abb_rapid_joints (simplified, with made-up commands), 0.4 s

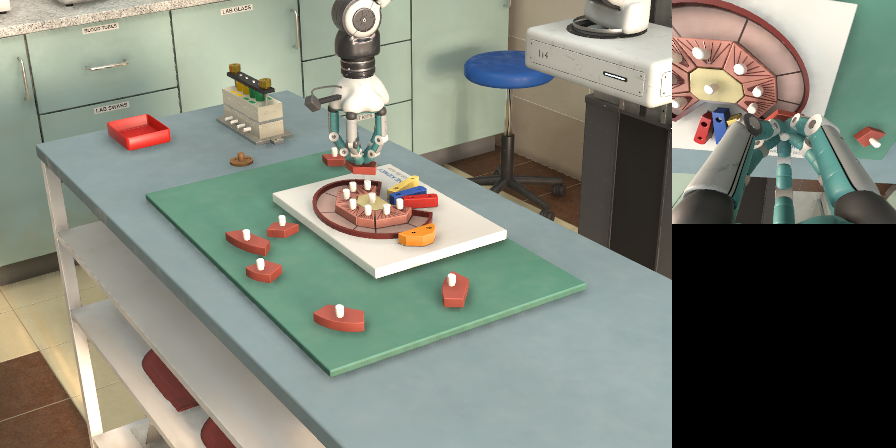R joints 12 32 112 0 36 127, 541 -103 934, 0 0 -100, -76 -65 0, 8, tips 0 -12 145, 12 -4 145, 7 10 146, -7 10 145, -11 -4 145. Torso joints 741. Base. Camera 1436 1347 1586, -45 -79 -42, -86 52 -4
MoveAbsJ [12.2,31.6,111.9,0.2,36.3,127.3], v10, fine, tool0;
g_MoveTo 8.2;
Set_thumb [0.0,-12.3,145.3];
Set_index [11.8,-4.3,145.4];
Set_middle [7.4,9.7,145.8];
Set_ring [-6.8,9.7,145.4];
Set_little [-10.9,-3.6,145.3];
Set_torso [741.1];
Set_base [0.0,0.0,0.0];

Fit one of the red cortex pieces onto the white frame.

MoveAbsJ [12.1,33.2,111.9,0.0,34.5,127.6], v40, fine, tool0;
g_MoveTo 0.0;
Set_thumb [0.0,-8.9,143.5];
Set_index [6.3,-2.5,142.7];
Set_middle [3.7,4.6,142.0];
Set_ring [-3.8,5.6,142.6];
Set_little [-4.9,-0.9,141.6];
